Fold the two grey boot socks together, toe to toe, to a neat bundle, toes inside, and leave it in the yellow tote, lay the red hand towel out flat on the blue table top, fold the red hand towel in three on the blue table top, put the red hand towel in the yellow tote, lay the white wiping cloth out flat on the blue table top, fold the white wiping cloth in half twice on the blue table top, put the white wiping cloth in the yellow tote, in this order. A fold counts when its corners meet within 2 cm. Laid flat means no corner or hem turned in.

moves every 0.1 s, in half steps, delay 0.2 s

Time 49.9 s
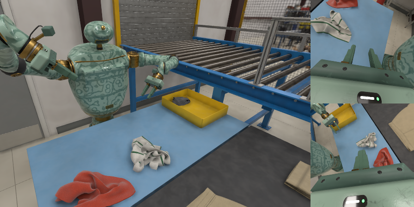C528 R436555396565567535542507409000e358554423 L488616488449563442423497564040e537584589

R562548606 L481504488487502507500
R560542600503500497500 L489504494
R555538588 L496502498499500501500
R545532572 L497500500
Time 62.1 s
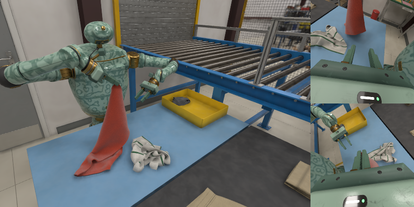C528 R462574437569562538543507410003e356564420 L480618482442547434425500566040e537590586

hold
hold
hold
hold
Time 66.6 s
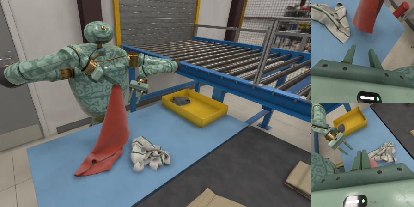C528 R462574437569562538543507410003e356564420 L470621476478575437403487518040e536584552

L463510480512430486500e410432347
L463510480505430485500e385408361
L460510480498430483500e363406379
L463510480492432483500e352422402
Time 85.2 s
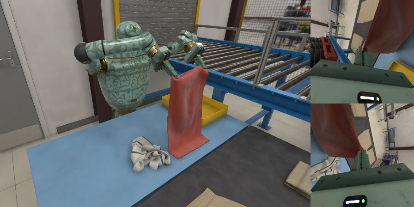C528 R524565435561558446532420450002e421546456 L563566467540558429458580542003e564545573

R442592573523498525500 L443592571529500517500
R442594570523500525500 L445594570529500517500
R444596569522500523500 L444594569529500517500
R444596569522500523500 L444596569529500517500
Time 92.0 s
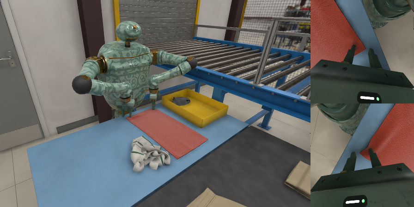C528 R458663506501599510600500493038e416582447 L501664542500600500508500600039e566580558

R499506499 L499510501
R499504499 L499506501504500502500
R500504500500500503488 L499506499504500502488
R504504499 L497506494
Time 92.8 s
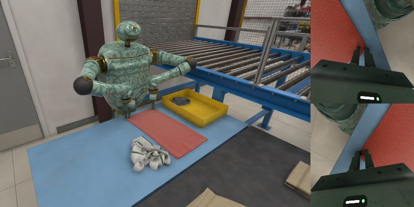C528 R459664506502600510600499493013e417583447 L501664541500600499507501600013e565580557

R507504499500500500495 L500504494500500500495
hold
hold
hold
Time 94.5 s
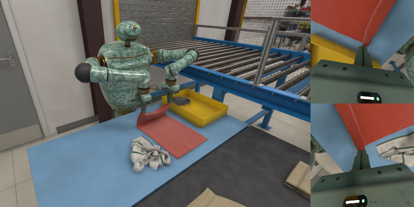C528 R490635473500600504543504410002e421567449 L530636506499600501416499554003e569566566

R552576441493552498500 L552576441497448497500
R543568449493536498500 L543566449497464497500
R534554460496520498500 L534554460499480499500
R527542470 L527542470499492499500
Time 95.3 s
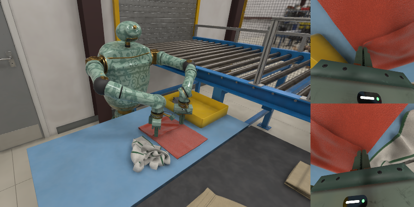C528 R508660452499600501493501400002e439584454 L548661486499600501400499506003e562584554

R498498486 L516498499
R498498489500500500500 L511496500
R499498493
L503498500
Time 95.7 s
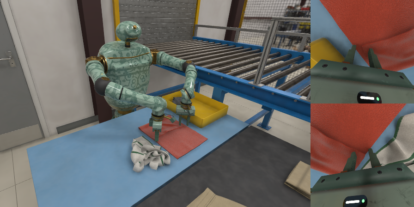C528 R509661448500600501494501400037e440586454 L552661484500600500400500506037e562585553

hold
hold
L499500501
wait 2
R500496500
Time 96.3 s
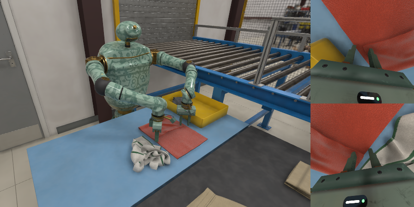C528 R509661448500600501494501400037e440586454 L552661484500600500400500506037e562585553

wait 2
R499500501
hold
L492496497501502501496
L481492491500506503500
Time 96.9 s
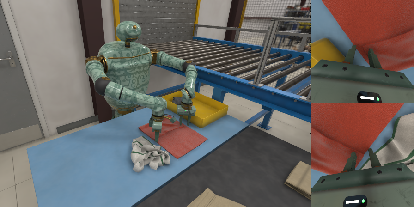C528 R509661448500600501494501400037e440585454 L552661484500600500400500506037e562585553

L479492489498508504500
hold
hold
hold
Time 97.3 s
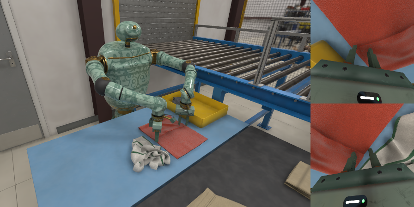C528 R509661448500600501494501400037e440585454 L549660483498600500401498510033e561585552

hold
hold
L500504500
L500516500
L500524500
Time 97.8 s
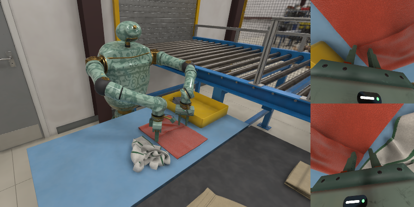C528 R509661448500600501494501400037e440585454 L549660483497600500401497510033e561585551

L500524500
L499518501
hold
L500508500
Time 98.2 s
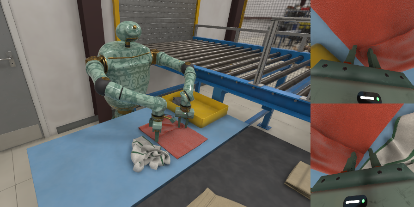C528 R509661448500600501494501400037e440585454 L549665483497600500401497510033e560588551

L499506501
L496504501501500499490
L491504503
L490504504501500501490
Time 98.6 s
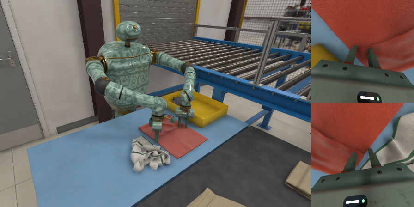C528 R509661448500600501494501400037e440585454 L549664483497600500401497510032e560588551

L487504504500500503490
L486504502500500503493
L486502502501500501493
L489504502
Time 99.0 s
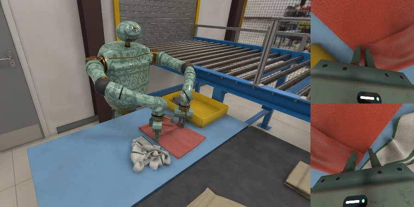C528 R509661448500600501494501400037e440585454 L547664483496600500401496510006e560588551

hold
hold
hold
L500486503500502497500
L503474506499502496500
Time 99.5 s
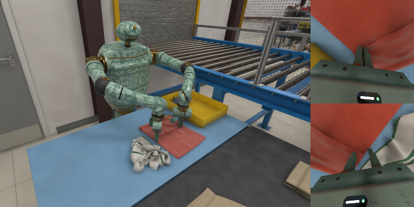C528 R509661448500600501494501400037e440585454 L545664483495600501401495510005e560588550

L503468506497500494500
L501468504497500494500
L503478503
hold
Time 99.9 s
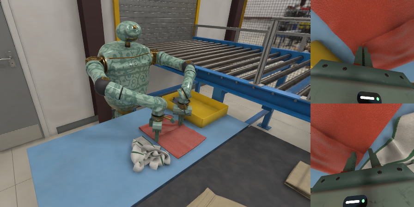C528 R509661448500600501494501400037e440585454 L546660484498600500401498511004e561584552

hold
hold
L512504510501492499500
L525510521501484499500
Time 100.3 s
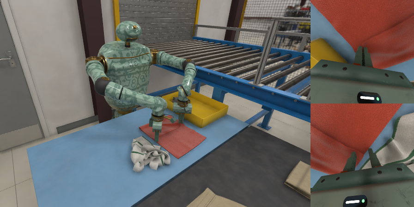C528 R509661448500600501494501400037e440585454 L546657484500600499401500511004e562583552

L523518519500488500500
L518524513500494500517
L515516508
L517502503500498500523
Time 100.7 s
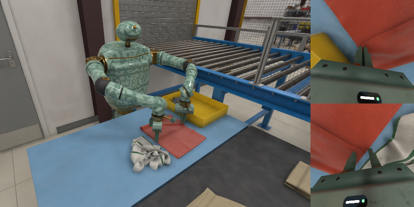C528 R509661448500600501494501400037e440585454 L550660487500600500400500503004e564584555

L515496502
L513496502
hold
hold
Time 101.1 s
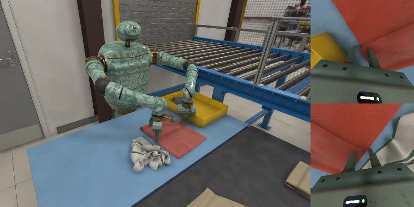C528 R509661448500600501494501400037e440585454 L554661488500600500400500502034e564585556

hold
R515472486499500493500 L510470485494500500500
R534450466498500483500 L525446463484500501500
R560466441497500467500 L545464437470502500500
R581498422497498456500 L560498415462502500503
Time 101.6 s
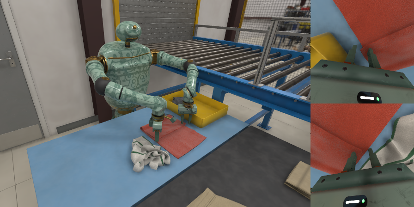C528 R510659446502600500494500400037e440584454 L556659486500600498400500502034e565584556

R578510422497498459500 L560512415463500501500
R563508436496500466500 L548510431467500500500
R534502466497500479500 L525502463480500499500
R510500490
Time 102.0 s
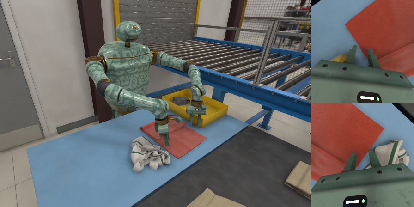C528 R525655431528596499495501400037e442589456 L567656470499597475400499502034e563587555

L500500500
L501502501499500499500
hold
L499498501
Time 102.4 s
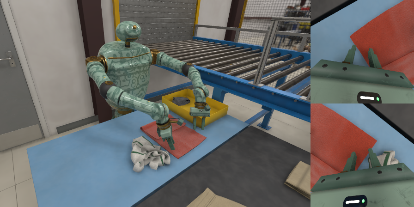C528 R529656426537593498495500400037e444592457 L571656465499594467400500502037e562590554

hold
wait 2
B501500500
B504500500
B508500500
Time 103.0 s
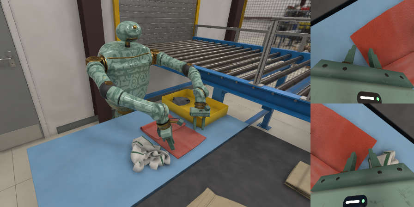C528 R529656426537593498494500400037e444592457 L571656465499594466400500502037e562590554

B511500500
B513500500
B515500500
B516500500
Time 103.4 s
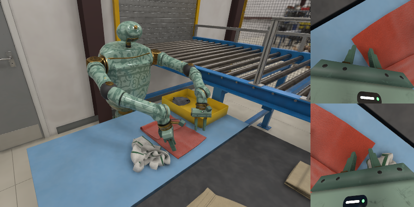C528 R531656424537593497494500400037e446592455 L573656463499594466400500502037e564590552

B515500500
B513500500
B510500500
B506500500
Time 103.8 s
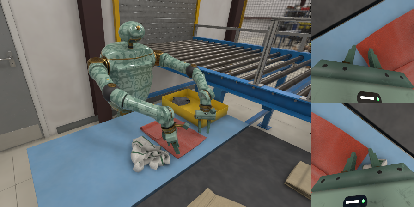C528 R536656419537593498494500400037e450592450 L577656457499594466400500502037e568590546

hold
hold
R499498501
R500516497 L503518500
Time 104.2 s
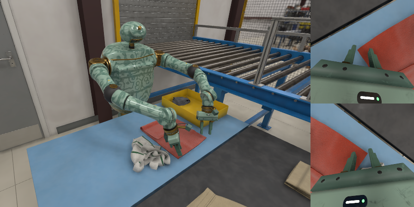C528 R537656416537593498494500400037e452592447 L579656455499594466400500502037e570590544

R502542490 L507544499
R503546492 L506546497
R502534496 L501534499
R500518500 L500520503
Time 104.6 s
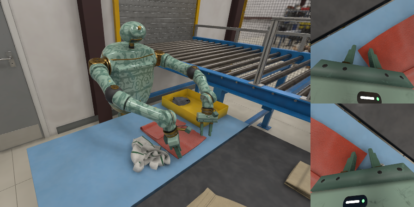C528 R538661415537593498494500400037e454595449 L580661455499594466400500502037e569593543

R497516500500500500500 L500516503
R499512499 L500514500500500500500
R499510501499500501488 L500510500501500499488
R500510503499500501500 L499510501501500499500
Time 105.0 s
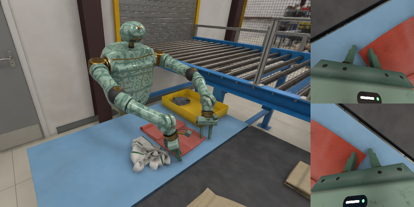C528 R538664415538592498494500400036e456597451 L580664455499594465400500502037e568595543

R498508504499500501477 L497508500501500499490
R498508504 L494508500501500499490
R497508503499500501494 L496508501501498499492
R497506506500500503494 L494508503501500499493
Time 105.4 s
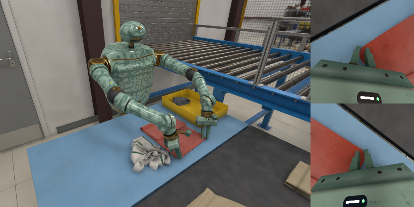C528 R538664416538592498495500400013e455597450 L579664455499594465400499503016e568595543

R497506506 L496508504501500499500
R497506506 L496508504
hold
hold
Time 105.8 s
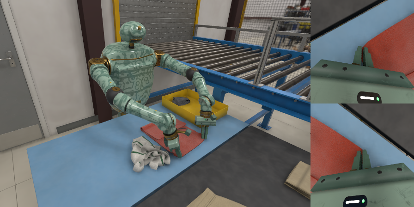C528 R538664417538593498494500400005e454597450 L577664455499594465400500502007e568595543

R481478523493484504500 L481478523503518492500
R460448545483466508500 L462448544506536483500
R445424559477456508495 L450422558507546478495
R441414568477450510500 L442412564508552476500
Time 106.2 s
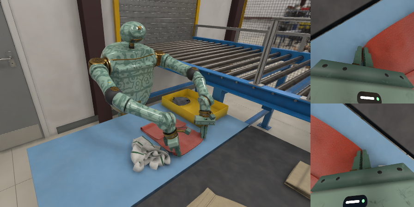C528 R537662420537593497499498400004e451595447 L576663457500594466400502508006e571593546

R439412570477448513500 L444412566509554478500
R439414570477446513500 L442414567511554476500
R435424574477442516500 L438422571512560475500
R429442579475438517500 L432438577515564475500
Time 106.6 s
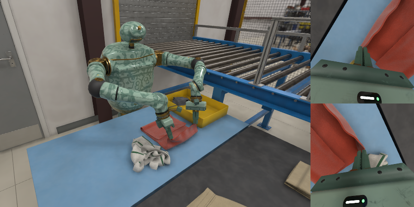C528 R525644433532594492535480408002e436580440 L564645469504595469412518544002e578578555

R427486584475434520500 L430486581517568474500
R427530584477432522500 L430532581518570472500
R433560578478436520500 L435562574518568475500
R435576574481440520500 L439576570518564478500
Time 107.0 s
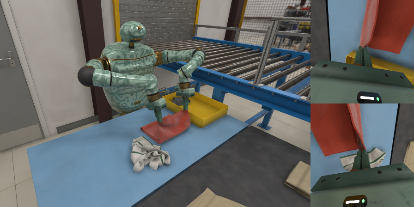C528 R511633451526596487574472439002e428567439 L549633486510596474447527581002e579565561

R439576570484448518500 L444576566516554482500
R447568563487458515500 L448568559512544486500
R457552551493474510500 L457552548507526493500
R466536540498490504500 L467538538503510497500
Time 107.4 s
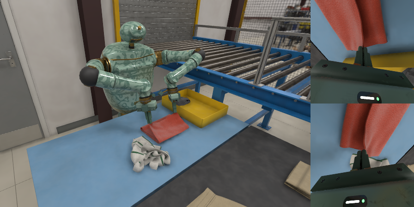C528 R497648467519597482596478483002e431568439 L536649501516597480495521598002e577566556

R473526530 L476528527
R482520522500500500511 L481520520500500500511
R490510512 L490510512
hold
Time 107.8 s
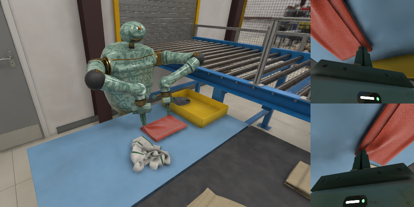C528 R489658476517597481598482495002e435572440 L528658510517597481508518598002e575570551

hold
R500500500
hold
hold
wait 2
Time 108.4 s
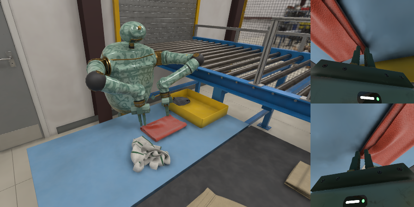C528 R488659478517597481598482495013e436573440 L527660511517597481508518598013e574572550

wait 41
R499498501500500500511 L499498501500500500512
R491498505 L495498510
R484498509500500500505 L494498517500500500516
R480496511 L492498521
R481496509 L494496520
R488498508 L495498513
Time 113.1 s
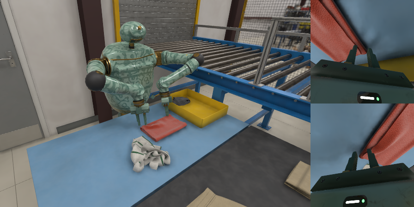C528 R486659479517597481598482496030e435573440 L526659513517597481508518598030e575571550

hold
hold
R500500500
hold
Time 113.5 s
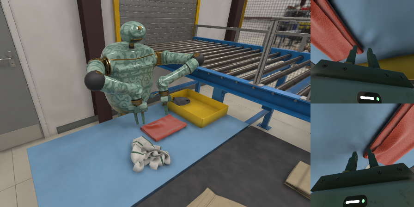C528 R484659480517597481598482495030e435573440 L525659516517597481508518598030e575571550

hold
R505482493512500513505 L507482493514500512504
R512468483525500524514 L515466484527500524514
R521478478526500522500 L521476472527500524500
R524496475521500516500 L524496467520500519500
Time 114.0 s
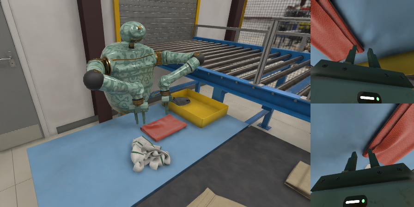C528 R485656479510599487599489494044e434572439 L526657515511599488507511599044e576570552

R515502484511500509500 L516502479
L506500495503500503500
R499498501500500500500
R499498501
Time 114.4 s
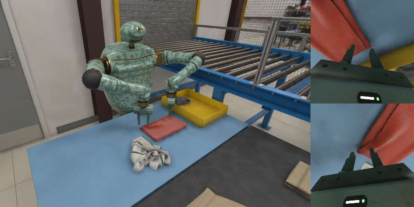C528 R488655474500600500600500494044e432570439 L530655509500600500507500600044e577570555

R500502500501500499517 L500502500497498500517
R497510500500500492500 L497510506492498500500
R494522500499500487500 L492522512486500499500
R496536501500500492500 L493536510490500501500
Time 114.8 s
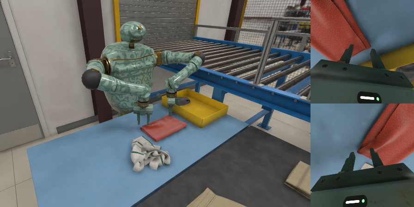C528 R488656474503600500600497494061e431571439 L530656510500600498506502600061e578571556

R500546500 L497548503
R500542500 L501544499
R499528501 L500530500
R497520500
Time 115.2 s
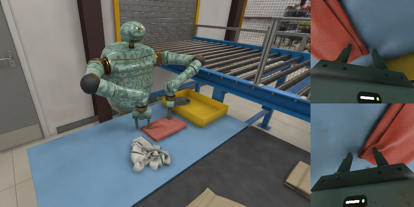C528 R488663474506600500600494494060e430576438 L529664511499600493506507600060e579576557

R497514500 L501514501
R497510500501500504500 L501510504506500500500
R497508500501500504485 L500510503506500500485
R503508500 L501508499
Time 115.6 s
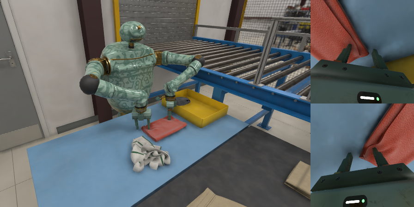C528 R488664474509600499599491494061e429577438 L529664511500600491506509599061e579577557

R504508499501500504484 L502508496503500500472
R507506499500500500500 L502508496500500500500
R504506499499502499490 L501508499500500500490
R506508497499500499490 L500508494500498500490
